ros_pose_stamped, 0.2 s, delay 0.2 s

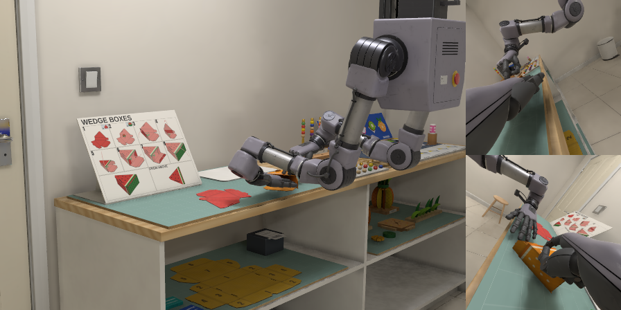R 490 -99 843, 12 28 -95, 38 87 30, 0, tips 33 78 94, 26 110 121, 5 40 64, -11 37 59, -27 36 54. L 433 97 783, -8 -30 -95, 0 95 -30, 29, tips 56 -104 74, 30 -143 97, 5 -153 102, -20 -145 98, -44 -122 85. Base. Camera -736 1781 1297, 62 -77 -17, -78 -63 0
right_pose: {position: {x: 0.4895, y: -0.0993, z: 0.8427}, orientation: {x: 0.202, y: 0.967, z: 0.150, w: 0.030}}
right_gripper: {position: 0.0000}
right_thumb: {thumb_x: 0.0326, thumb_y: 0.0779, thumb_z: 0.0943}
right_index: {index_x: 0.0265, index_y: 0.1103, index_z: 0.1212}
right_middle: {middle_x: 0.0050, middle_y: 0.0400, middle_z: 0.0637}
right_ring: {ring_x: -0.0112, ring_y: 0.0370, ring_z: 0.0590}
right_little: {little_x: -0.0268, little_y: 0.0360, little_z: 0.0545}
left_pose: {position: {x: 0.4331, y: 0.0972, z: 0.7829}, orientation: {x: -0.005, y: -0.988, z: 0.152, w: 0.041}}
left_gripper: {position: 0.0295}
left_thumb: {thumb_x: 0.0558, thumb_y: -0.1037, thumb_z: 0.0744}
left_index: {index_x: 0.0303, index_y: -0.1431, index_z: 0.0968}
left_middle: {middle_x: 0.0050, middle_y: -0.1532, middle_z: 0.1019}
left_ring: {ring_x: -0.0201, ring_y: -0.1449, ring_z: 0.0979}
left_little: {little_x: -0.0442, little_y: -0.1218, little_z: 0.0849}
base: {forward: 0.0000, left: 0.0000, turn_left: 0.000}

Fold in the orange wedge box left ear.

right_pose: {position: {x: 0.4868, y: -0.1017, z: 0.8337}, orientation: {x: 0.204, y: 0.970, z: 0.131, w: 0.027}}
right_thumb: {thumb_x: 0.0330, thumb_y: 0.0780, thumb_z: 0.0949}
right_index: {index_x: 0.0245, index_y: 0.0944, index_z: 0.1258}
right_middle: {middle_x: 0.0050, middle_y: 0.0400, middle_z: 0.0636}
right_ring: {ring_x: -0.0110, ring_y: 0.0371, ring_z: 0.0589}
right_little: {little_x: -0.0267, little_y: 0.0358, little_z: 0.0546}
left_pose: {position: {x: 0.4052, y: 0.0685, z: 0.7811}, orientation: {x: -0.009, y: -0.984, z: 0.156, w: 0.086}}
left_gripper: {position: 0.0294}
left_thumb: {thumb_x: 0.0557, thumb_y: -0.1037, thumb_z: 0.0743}
left_index: {index_x: 0.0297, index_y: -0.1427, index_z: 0.0975}
left_middle: {middle_x: 0.0050, middle_y: -0.1533, middle_z: 0.1018}
left_ring: {ring_x: -0.0201, ring_y: -0.1449, ring_z: 0.0974}
left_little: {little_x: -0.0444, little_y: -0.1223, little_z: 0.0842}
